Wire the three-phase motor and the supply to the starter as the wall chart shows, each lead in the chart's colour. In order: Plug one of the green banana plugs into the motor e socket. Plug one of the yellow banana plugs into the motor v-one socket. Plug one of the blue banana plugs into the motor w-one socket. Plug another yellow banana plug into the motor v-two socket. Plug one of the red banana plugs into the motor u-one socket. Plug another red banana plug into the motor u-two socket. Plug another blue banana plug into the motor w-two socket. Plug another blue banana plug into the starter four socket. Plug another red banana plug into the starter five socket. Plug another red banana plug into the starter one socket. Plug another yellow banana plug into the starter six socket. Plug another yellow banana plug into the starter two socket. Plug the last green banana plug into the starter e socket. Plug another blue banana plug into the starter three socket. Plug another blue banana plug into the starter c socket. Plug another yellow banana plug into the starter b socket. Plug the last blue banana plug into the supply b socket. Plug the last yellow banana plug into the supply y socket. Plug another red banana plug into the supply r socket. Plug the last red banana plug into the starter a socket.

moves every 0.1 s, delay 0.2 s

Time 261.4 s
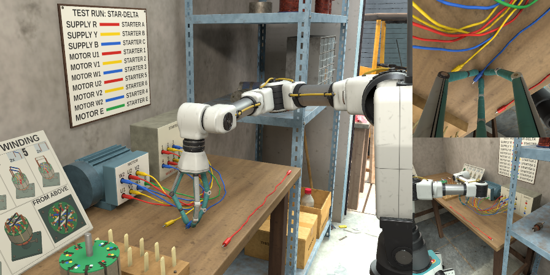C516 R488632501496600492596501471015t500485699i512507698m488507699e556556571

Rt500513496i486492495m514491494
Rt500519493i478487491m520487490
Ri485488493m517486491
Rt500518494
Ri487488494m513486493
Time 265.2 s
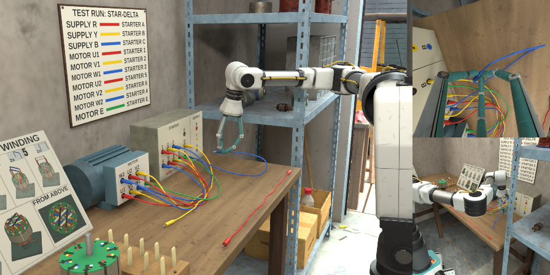C516 R514613604483598507536513407006t500486698i506504697m494504698e619546594

R493505535496532505500
R490507534496531505500e487502500
R488508532496529504500e483501500
R486507528497525504500
R483508526498518503500
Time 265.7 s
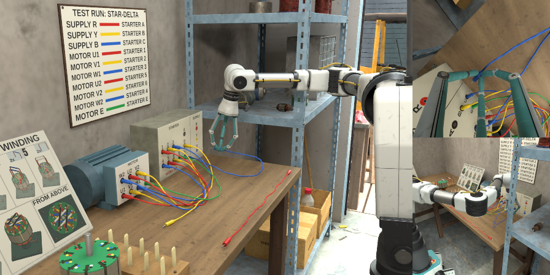C516 R511616620480598510489507401006t500486698i506504697m494504698e616547594

R479511525
R478512522500504501500
R479511516
R485507510
R492503504
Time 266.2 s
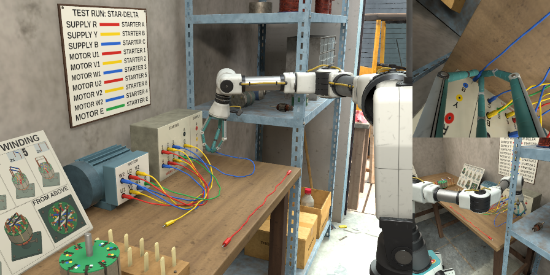C516 R502621632480597510469503405006t500486698i506504697m494504698e606549593

hold
hold
hold
R498500501500501500500
R495502503500502501500
R493502504
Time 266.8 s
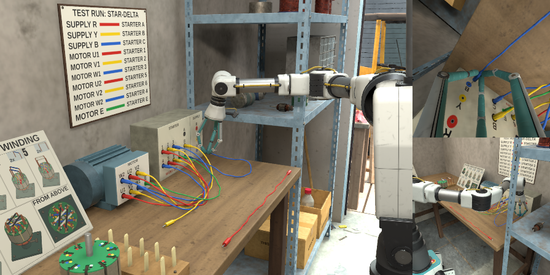C516 R499623634479597511468504405006t500486698i506504697m494504698e601550592

R494501503
R495499502
R496498500
R498496500
R499494499500500500500t500518493i496489496
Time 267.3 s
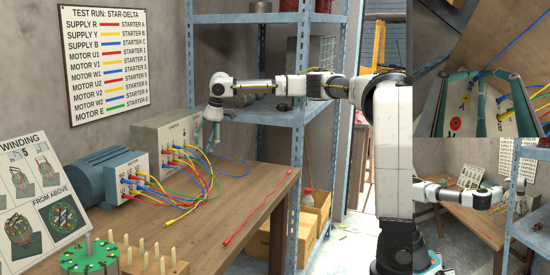C516 R497624636479597511467503406006t500486698i506504697m494504698e598551592

R499493499t500520492i493487495m505487496
R499493499t500522491i491486494m507485495
R498494500t500521492i491485494m508484494
R496495501m507484494
R495496501m506484495
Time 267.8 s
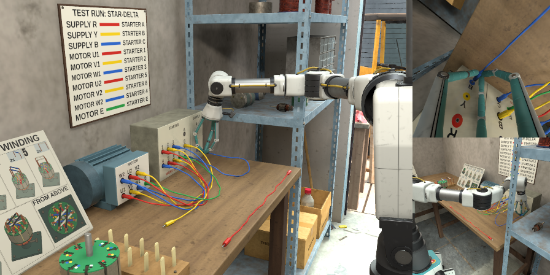C516 R496623636479597511467503406005t500486698i506504697m494504698e597550591

R494496501
hold
hold
Ri491485494m504484495
hold
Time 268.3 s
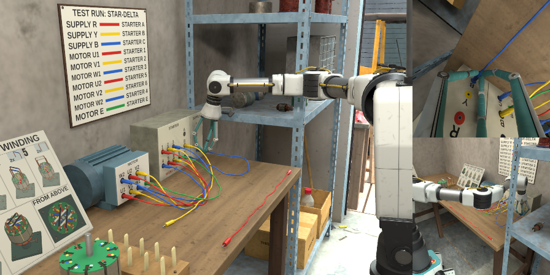C516 R495623637480597511467503406005t500486698i507503697m495503698e595550591

hold
R499497499t500511496i495492497m502493498
R500497498t500501500i499500500m501500500
R502498498502500503500t500499500i501501500m499500500
R503499498504500506500t500499500i501501500m498500500
R504500498505500509500t500499500i502500500m497500500
R505501498505500509500
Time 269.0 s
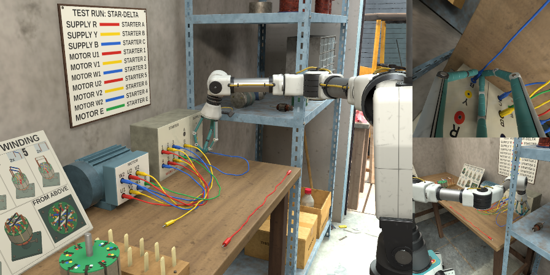C516 R495622637479597511467504406008t500484699i508504697m495505698e596550591

R504500498503499507500m498500500
R502499498
hold
Rt500501500i505503502m499500501
Rt500503500m501499501
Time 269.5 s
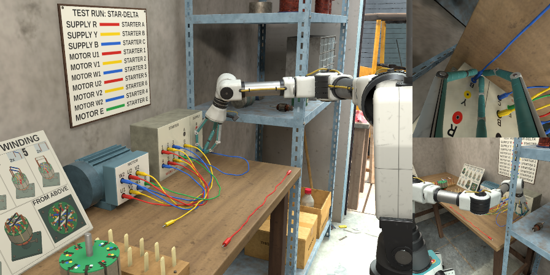C516 R496623637468593516467505406012t500483699i509505697m492505698e606552593

hold
Rt500504501m498501501
Rt500508497i489494496m510493495
Rt500515494i479488491m520487490
Rt500518493i476486490m524485489
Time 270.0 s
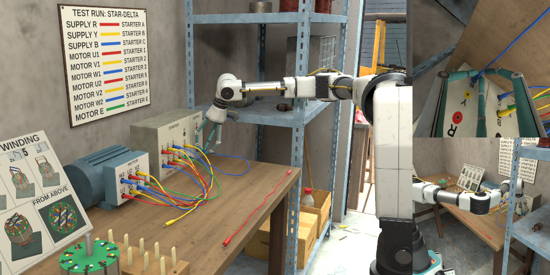C516 R496623637468593516467505406014t500485700i514508699m492506699e606552593

Rt500519493m521485490
Ri482488492
Rt500519493i481488491m521485489
Rt500520492i480487490m522485488
Rm523484488
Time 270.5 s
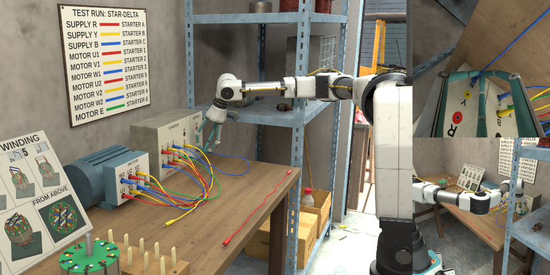C516 R496623637468593516467505406004t500487698i505504697m497505698e606552593

Rt500525490i475484487m528481484
R499498499t500528488i470481483m532479480
R497497499t500529487i469481482m533478479
R495497499t500530487i468480481m534477478
R493498500t500531486i465478478m536475476
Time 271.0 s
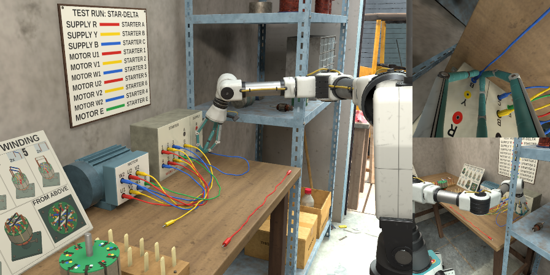C516 R496623637468593516467505406004t500488698i505504697m497505698e606552593

R492498500t500532485i463477476m537474474
R490498501t500531486
R489498501i462478477e490498498
R489498501
hold
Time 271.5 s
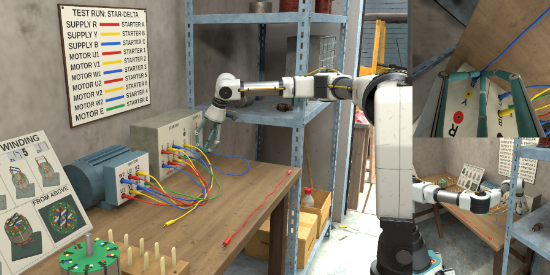C516 R495623637469594516467505406003t500490697i507505697m499506697e604552593

R490499500
hold
hold
R496499499t500522491i469482484m526480483
R500498498t500508497i489494496m509493495
R501498498t500499500i500500501m499500500
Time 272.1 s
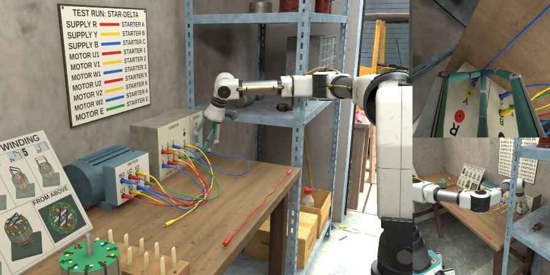C516 R495622637470594516466505406004t500491696i509505697m502506697e602551592

Ri501500500m499501500
Rt500498500i501500499m498501500
Rt500498500i501500499m498501500
Rm499501500
Rt500498500
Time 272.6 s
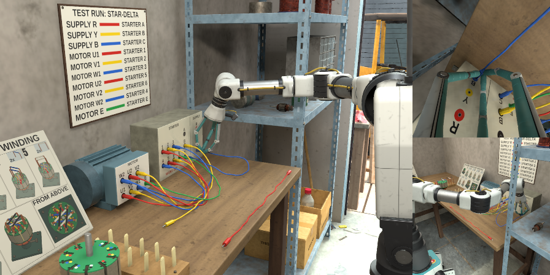C516 R494622637468593516467505406007t500490696i512506698m500507697e604551593

R501499499
hold
R502500499t500500501
R503501498
R504502497
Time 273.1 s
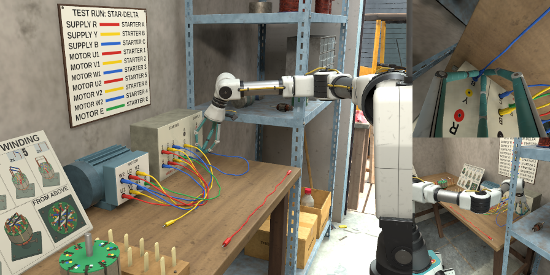C516 R494622637468593516467505406010t500487695i512507698m499508697e605551593

R504502497
R503502498t500501499
Rt500502499
hold
Rt500493503i500500502m493496502
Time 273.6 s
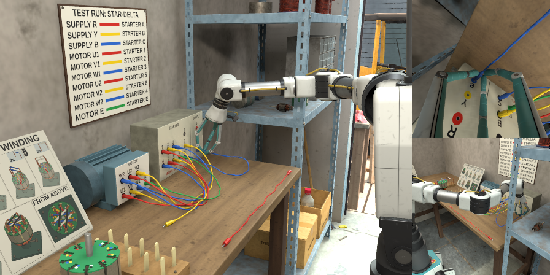C516 R496623637468593516467505406011t500486696i512507698m498508698e606551593

R501499498i502501501m494496501
Rt500505499i489494496m508489495
R501498499t500519493i476487488m524483487
Rt500524491i471483485m530480483
Rt500520492i477487488m527482485
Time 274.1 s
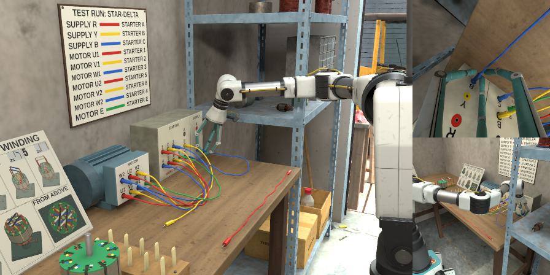C516 R496624637468593516467505406012t500483698i510506698m495505698e606551593

Rt500514496i485492494m519486491
hold
Rm519486490
hold
hold
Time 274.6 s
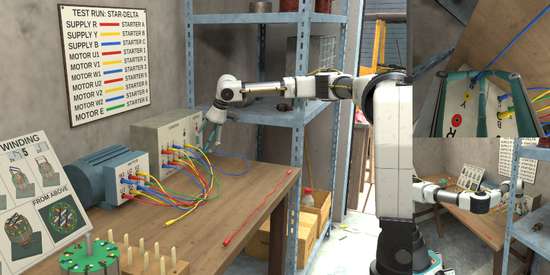C516 R496624637468593516467505406004t500486697i506503696m498505698e606551593

R501499499m518486490
Rt500509498i492496497m509491495
Rt500501501i503502502m495499500
Rt500497502i509506503m488504502
Rt500496502m487504502
Rm488503501
Rt500499500m495501500
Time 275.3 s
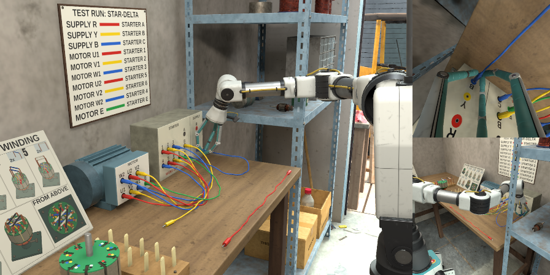C516 R496624637468593516467505406011t500485699i509505698m493507698e606551593

Rm500500499
Rm502499500
hold
R500497498
R500496498
R500495497
R500495497501500499500
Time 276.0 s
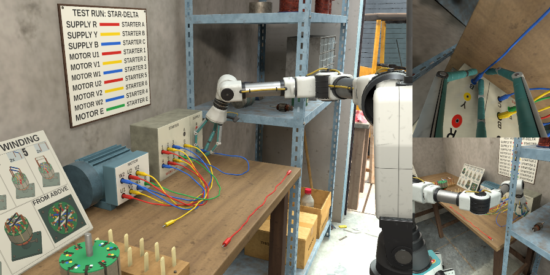C516 R496624637468593516467505406022t500482700i515509699m484509699e606551593

hold
R500497498
hold
Rt500503500i498499500m503499500
Rt500505500i496497500m504498500
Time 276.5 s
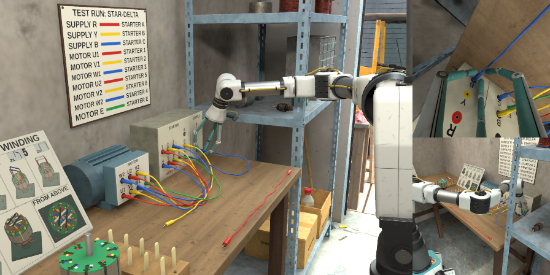C516 R496623637469593517467506406022t500482700i515509699m484509699e606551593

Rt500505500m504498500
Rt500505500i496498500m504498500
Rt500500499i500499500m504498500
Rt500502499i499499499m501499499
Rt500512496i486491494m513492494
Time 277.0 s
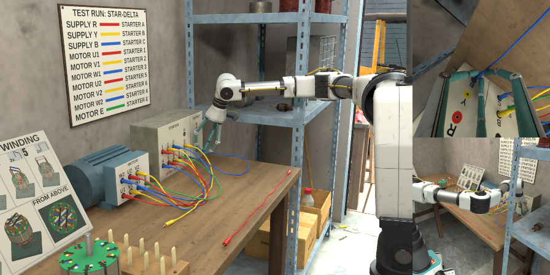C516 R496623637469594517467506406014t500487700i511507700m489507700e606551593

Rt500523492i474485488m525485488
Rt500529487i467480482m533480482
Rt500528488i472481484m528481484
Rt500525490i476483487m524483487
Rt500520493i482486491m518486491
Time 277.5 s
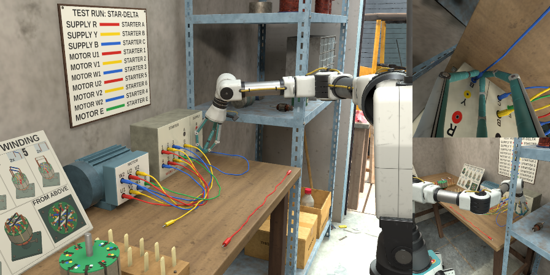C516 R496623637469593517467506406005t500488699i505506697m495506697e606551593

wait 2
R499499499t500525490i476483487m524482487
R498499500t500526489i474482485m526482485
R496499500
R494498501t500530487i470479482m530479482
R492498501500500501500t500533485i466477478m533477479
R491497501t500536483i462475475m536474476
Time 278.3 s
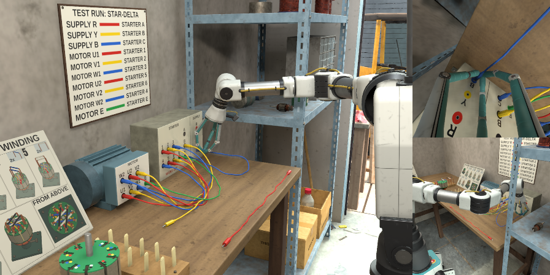C516 R496623637469594517467506406005t500489699i505506698m496507697e605551593

R490497501
R490497501
hold
hold
hold
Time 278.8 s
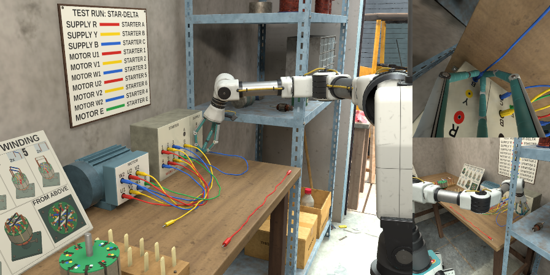C516 R494623638469594517466506406005t500489698i506506698m498507697e603551592

R496497497t500535483m534475477
R499497496t500526489i472481484m524481485
Rt500507497i493493496m503493497
R499498496t500494500i509503501m488502502
Rt500493501i511504502m486504503
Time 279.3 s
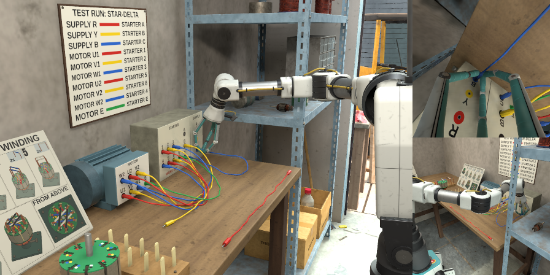C516 R494623638469594517466506406005t500488698i506506698m497506697e603551592

Rt500494501i512505502m485505503
Ri505502501m485505503
R499496498m484505503
R502488494m484505503
R506478487m483504503
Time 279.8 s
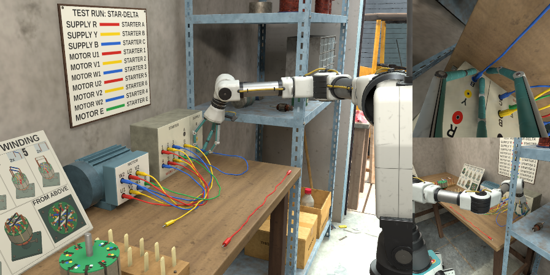C516 R494623637468593517467506406023t500480699i518510699m490508698e604551593

R508468475m485503502
R509463463499500499500m490501501
R506464449500495496500m503499500
R503467439501488494500m509498499e501488501
R497472433501482493500m509498499e494488500
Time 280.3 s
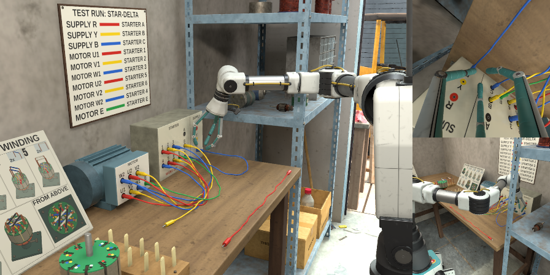C516 R497613628468593517467506406034t500480699i517510699m472513701e609549593

R494476431501479493500m506498499e489490499
R491481430501477492500e480492498
R489484430502476492500e477493498
R487488430502475492500
R486490431501475493500
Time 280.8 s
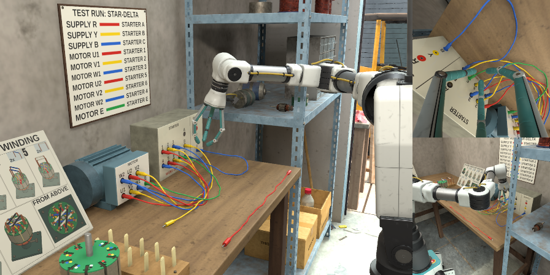C516 R496603600474596511495510401027t500480699i517510699m482510700e607544593

R486491431500475493500
R486492431500475494500
R485495431500475494500e462495490
R484497431500475494500e461494488
R484499430500475495500e460494486
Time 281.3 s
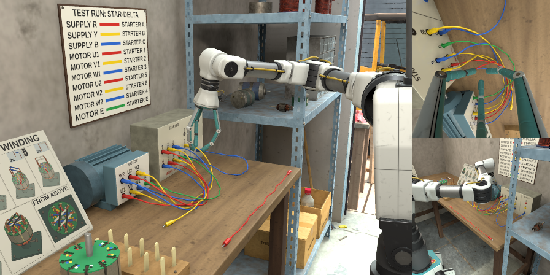C516 R490599570481598505533511406027t500480699i517510699m483510700e593542591

R483501430499475495500
R483503430499475496500
R483505431498476496500
R483508432498478497500
R483512433498480497500e458505475
